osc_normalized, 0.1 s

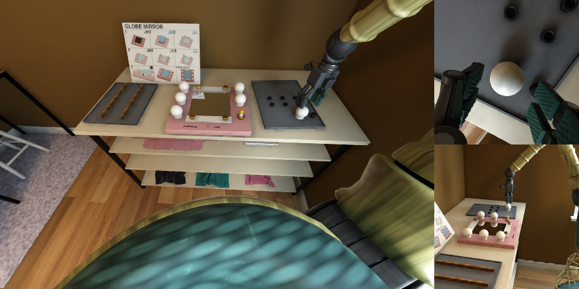R 526 -591 98, 1 1 -100, -8 -100 -1, 66. Base. Head -19 52. Camera 121 -25 521, 58 -20 -79, -33 -95 0

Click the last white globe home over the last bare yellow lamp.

[0.001, 0.002, -0.076, 0.000, 0.000, 0.000, -0.18, 0.000, 0.000, 0.000, 0.000, 0.000]
